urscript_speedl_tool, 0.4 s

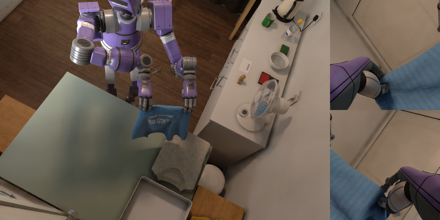R 108 1204 531, 4 82 -57, 6 -57 -82, 1, tips 20 42 123, 27 58 125, 2 57 127, -13 51 122. L 306 1205 544, 4 82 -57, -5 58 82, 2, tips 16 -54 120, 21 -72 125, 4 -71 125, -12 -68 121. Base. Camera 2426, 15 91 40, 99 -16 0

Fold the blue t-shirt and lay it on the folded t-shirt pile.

speedl(in_tool([0.000, 0.010, 0.010, 0.00, 0.04, -0.05]), a=5) # right
rq_move(254) # right
set_thumb([0.000, 0.000, 0.000]) # right
set_index([0.000, 0.000, 0.000]) # right
set_middle([0.000, 0.000, 0.000]) # right
set_ring([0.000, 0.000, 0.000]) # right
speedl(in_tool([0.001, 0.000, 0.003, 0.00, -0.04, -0.05]), a=5) # left
rq_move(255) # left
set_thumb([0.000, 0.000, 0.000]) # left
set_index([0.000, 0.000, 0.000]) # left
set_middle([0.000, 0.000, 0.000]) # left
set_ring([0.000, 0.000, 0.000]) # left
set_base([0.000, 0.000, 0.000])
